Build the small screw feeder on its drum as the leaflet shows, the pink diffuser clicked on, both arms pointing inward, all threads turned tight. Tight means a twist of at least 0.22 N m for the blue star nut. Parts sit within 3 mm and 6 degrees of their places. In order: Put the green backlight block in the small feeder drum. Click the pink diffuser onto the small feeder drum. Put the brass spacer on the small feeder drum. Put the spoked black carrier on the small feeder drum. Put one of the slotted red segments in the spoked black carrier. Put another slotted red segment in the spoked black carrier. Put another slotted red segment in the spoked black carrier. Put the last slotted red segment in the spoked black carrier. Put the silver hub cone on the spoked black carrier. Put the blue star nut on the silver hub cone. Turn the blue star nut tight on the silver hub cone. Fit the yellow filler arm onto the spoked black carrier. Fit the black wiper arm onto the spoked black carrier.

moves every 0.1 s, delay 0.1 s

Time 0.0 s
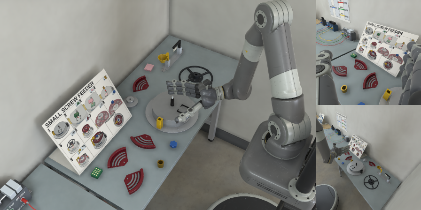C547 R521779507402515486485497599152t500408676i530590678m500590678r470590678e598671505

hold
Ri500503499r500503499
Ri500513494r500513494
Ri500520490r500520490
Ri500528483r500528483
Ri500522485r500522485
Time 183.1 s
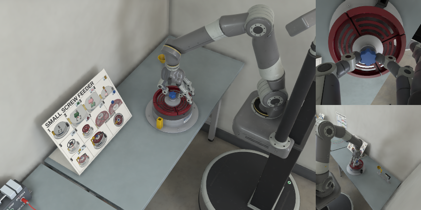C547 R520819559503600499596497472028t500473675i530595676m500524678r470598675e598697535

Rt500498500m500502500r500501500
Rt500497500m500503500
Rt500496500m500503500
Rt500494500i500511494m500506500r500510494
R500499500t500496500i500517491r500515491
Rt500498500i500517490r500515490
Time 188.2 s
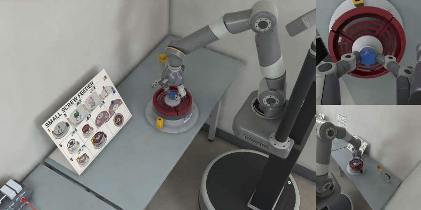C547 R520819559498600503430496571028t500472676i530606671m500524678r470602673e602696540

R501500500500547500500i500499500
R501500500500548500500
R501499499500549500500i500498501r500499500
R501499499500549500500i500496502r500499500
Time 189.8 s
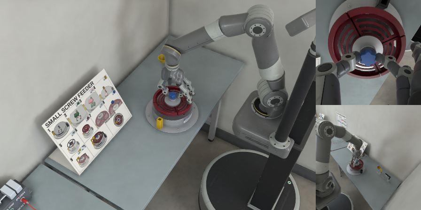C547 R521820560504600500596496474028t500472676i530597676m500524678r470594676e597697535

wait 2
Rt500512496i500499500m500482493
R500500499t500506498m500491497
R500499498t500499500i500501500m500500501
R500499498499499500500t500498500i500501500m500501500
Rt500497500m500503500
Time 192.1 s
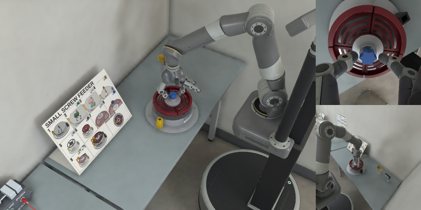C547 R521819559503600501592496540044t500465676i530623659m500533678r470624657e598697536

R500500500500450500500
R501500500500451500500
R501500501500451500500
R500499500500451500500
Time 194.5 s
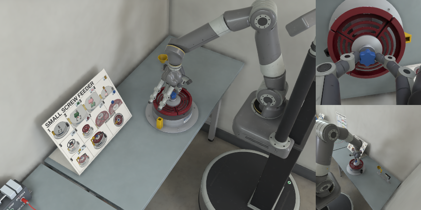C547 R520820559497600498429497429030t500470676i530622659m500523679r470624657e603696545

R500499500500546500500t500514496i500493505m500481493r500492506
R500499500500547500500i500494504r500492506
R500499500500547500500i500494504r500492505
R501499500500546500500i500494504r500492505
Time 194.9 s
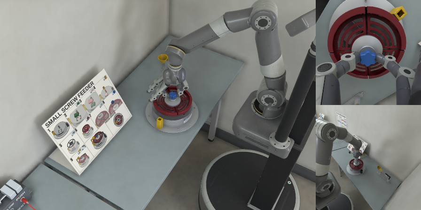C547 R520820559497600500400497494028t500472676i530611668m500523678r470613666e603696542

R501499500500546500500i500494504r500492505
R501499500500546500500m500480493r500492505
R501500500500546500500r500492505
R501500500500546500500
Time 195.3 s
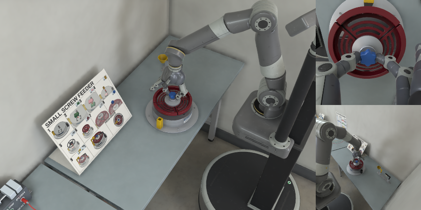C547 R520820559497600502416497554028t500473676i530605672m500524678r470605671e602696540

R501499500500547500500
R501499500500544500500
R501500500500537500500
R501499500500532500500
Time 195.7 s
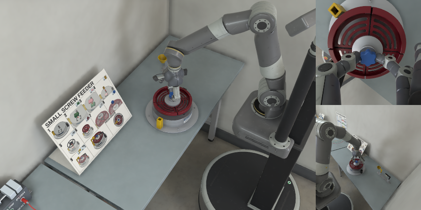C547 R520820559499600503481496598028t500473676i530604673m500524678r470598675e601696539

R501499500500531500500
R501500499500531500500
R501499499500531500500
R501499499500531500500
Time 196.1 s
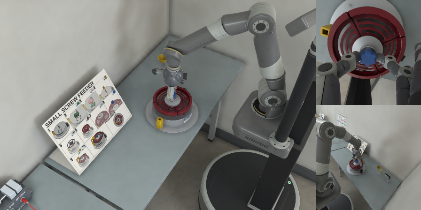C547 R520820559501600504530496595028t500473676i530604673m500524678r470598676e600696538

R501500499500532500500
R501499499500532500500
R501499499499531500500
R501500499499525500500
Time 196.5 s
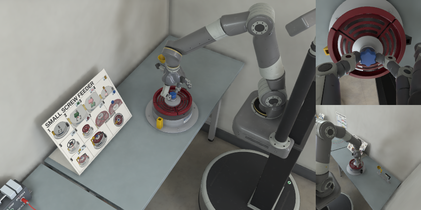C547 R520820560502600503571496570028t500473676i530604673m500524678r470598676e599696537

R501499499500513500500
hold
hold
Rt500510497m500484495
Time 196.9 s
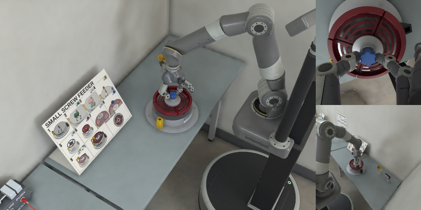C547 R520820559503600502585496552028t500472676i530604673m500524678r470598676e598697536

Rt500504499m500494498
Rt500499500m500501500
Rt500498500m500502500
Rt500497500m500503500
Rt500496500m500503500
Rt500494500i500509494m500506500r500512493
Rt500497500i500511492r500515491
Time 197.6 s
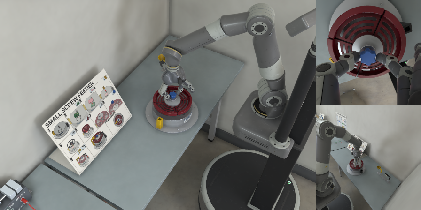C547 R521820559503600502585497552037t500468676i530604673m500528679r470598675e599697536

Ri500511492r500515490
Ri500511491r500513491
Ri500511491r500512490
Rr500509492
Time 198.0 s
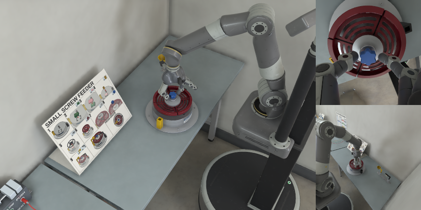C547 R521820559503600502585497552043t500466676i530618663m500532679r470617663e599697536

Ri500505496r500505496
Rr500503497
hold
Rt500499499r500505496
R500500500500498500500r500503497
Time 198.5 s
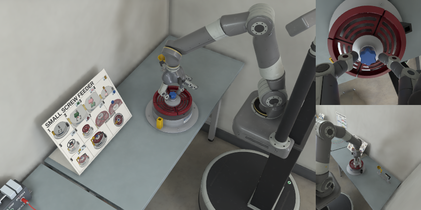C547 R521820559503600502585497552044t500466676i530625657m500533679r470619662e599697536

R500500500500494500500t500504500m500495500r500506494
R500499501500493500500t500505500m500494499
R501499501500494500500m500494499
R500500500500496500500t500505500m500494500r500506495
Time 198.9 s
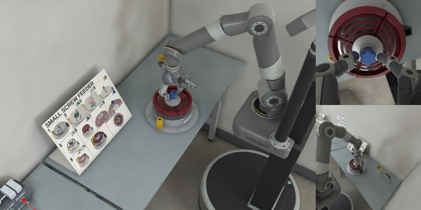C547 R520819559503600502581497559036t500469676i530625657m500528678r470619662e599697537

R500500500t500505500m500495500
Rt500505500m500495500
Rt500503499i500499501m500494498r500502498
Rt500508497i500494505m500487495r500497503
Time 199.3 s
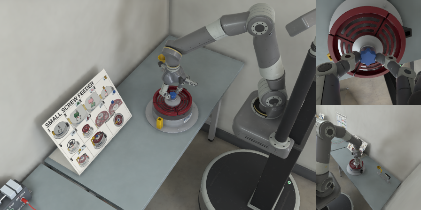C547 R520819559503600502579496561031t500471676i530625657m500525679r470624658e599696537

R500500500500506500500t500512495i500493506m500481492r500492507
R500500500500513500500i500492506m500482493
R500500500500515500500t500513496i500492506m500481493r500492506
R500499500500516500500i500492506r500491506
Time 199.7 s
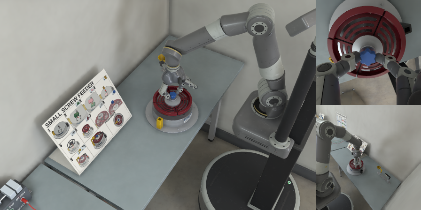C547 R521820559503600502586496551028t500472675i530617664m500524677r470617663e599697536

R500499500500517500500i500492505r500493505
R500499500500516500500i500492505r500492505
R500499500500516500500i500492505r500492505
R500499500500517500500i500492505
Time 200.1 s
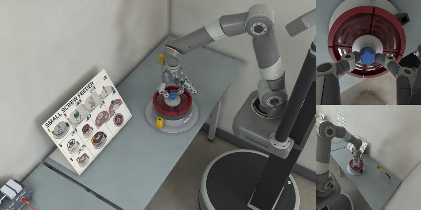C547 R521819559503600501596496529029t500472675i530607670m500524678r470608670e598697536

R500499500500517500500i500492505r500494503
R500499500500516500500
R500500500500511500500i500497501r500496502
Rr500496502
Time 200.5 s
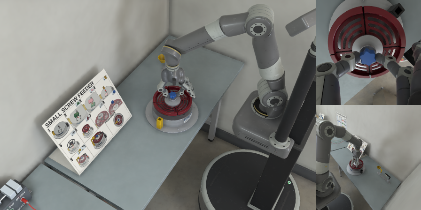C547 R521819559504600501600496507029t500472676i530599675m500524678r470600674e598697535

hold
Ri500497501r500497501
Rt500511497m500485495
Rt500504499i500499500m500494498r500501500
Rt500499500i500502499m500501500r500502499
Rt500498500m500502500
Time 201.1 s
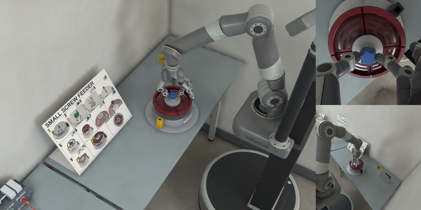C547 R520819559504600500600496506030t500471676i530595676m500525678r470597675e598697535

Rt500497500m500502500
Rt500496500m500503500
Rt500495500i500512493m500505500r500512493
Rt500497500i500517490r500519489
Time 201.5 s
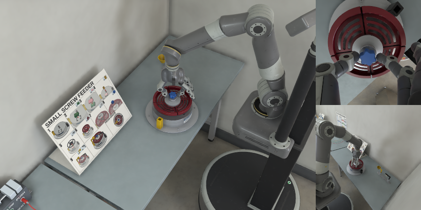C547 R521819559504600500600496505037t500468676i530598675m500528678r470598675e598697535

Rt500499500i500516490r500519488
Ri500513491r500515489
Ri500511492r500506495
Rr500508493
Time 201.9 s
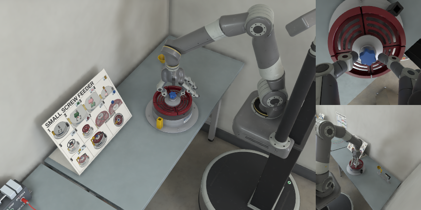C547 R521819559504600500600496504043t500466676i530617663m500532678r470618663e598697535

Ri500506495r500505496
Rr500504496
hold
R500498500
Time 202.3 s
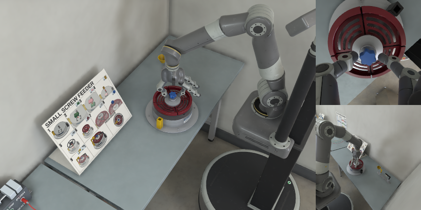C547 R521819559504600500600496504043t500466676i530624658m500532678r470623658e598697535

R500490503500501500500
R500481508500502500500t500503500m500497500
R500481524502504500500t500505500m500495500
R499488541503508499500t500505500
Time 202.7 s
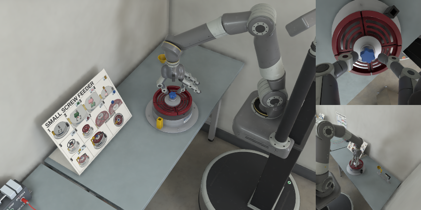C547 R520814562503600501600497502041t500467676i530625657m500531678r470624657e600696536

R497494550504510499500t500505500m500495500
R497497554505510499500t500505500m500495500
R498498555505510499500t500501500m500498500
R497500555505510499500t500505499i500497503m500492498r500497503
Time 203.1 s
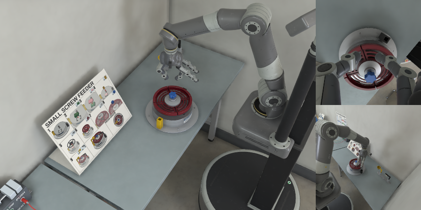C547 R519811585505600506599495487029t500472676i530625657m500525678r470624657e595698539

R497501555505510499500t500502499i500500501m500497499r500500501
R498501555505510499500t500506498i500496503m500492497r500496503
R498501556505511498500t500501500i500501499m500500501r500501499
R497501555505511498500t500503499i500499500m500496499r500499501
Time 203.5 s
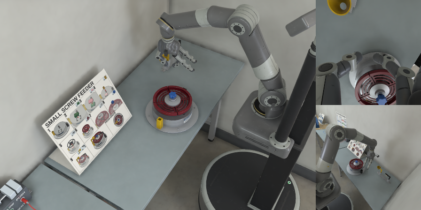C547 R518811610509599512595494471019t500476675i530621660m500519676r470621660e585703546

R497502555505510498500t500498501i500503497m500505502r500505496
R498503555505510498500i500505496r500505496
R497505554504510499500i500505496
R497507551504509499500t500499501
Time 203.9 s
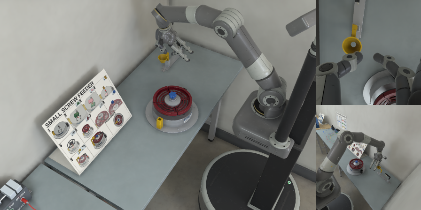C547 R517812635516597516589493455023t500475675i530620661m500522678r470623658e573713555

R498510540504507498500i500504496
R499512526503505499500i500502498
R500508513
hold
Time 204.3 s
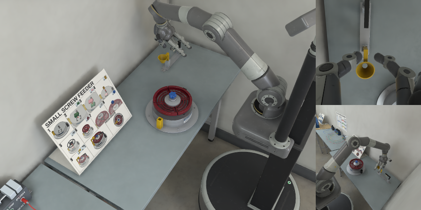C547 R516817651520596518584493446025t500475676i530624657m500523678r470625657e565725565

hold
hold
R499510500
R500519500
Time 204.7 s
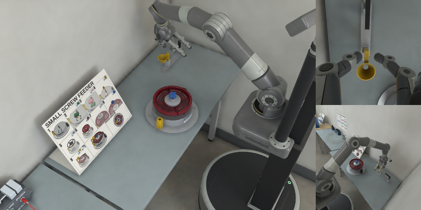C547 R516817651519596518584494446025t500475676i530624657m500523678r470625657e565725566

R500524500
R499523499
R500519499
R500512500
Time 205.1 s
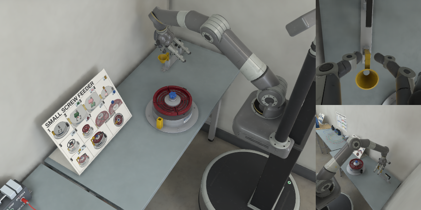C547 R516828651519596518584493446025t500475676i530624657m500523678r470625657e563728567

R500505500
hold
hold
hold
R500499500
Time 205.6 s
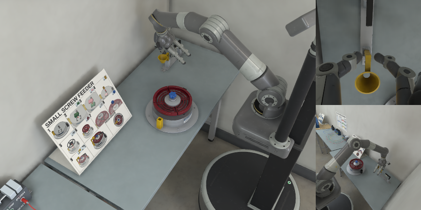C547 R516830651519596518584494446025t500475676i530624657m500523678r470625657e562729567

R500498500t500504500m500496500
Rt500505500m500495500
Rt500505500
Rt500505500m500495500
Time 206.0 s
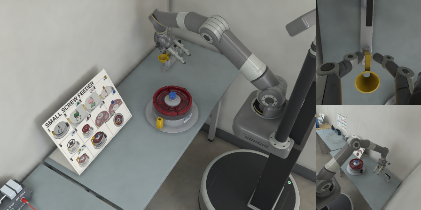C547 R516829651519596518584494446018t500478676i530624657m500519678r470625657e562729567

Rt500505500m500495500
Rt500505500m500495500
Rt500505500m500495500
Rt500504499m500494498r500499501
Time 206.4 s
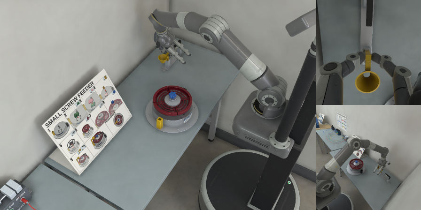C547 R516829651519596518584494446009t500483676i530624657m500515679r470625657e562729567

Rt500512494i500495504m500481491r500495504
Rt500520490i500493506m500470483r500493506
R500498500t500523489i500493506m500466481r500493506
R500489500i500492506r500492506
R500480500t500522489i500492506r500492506e507492499
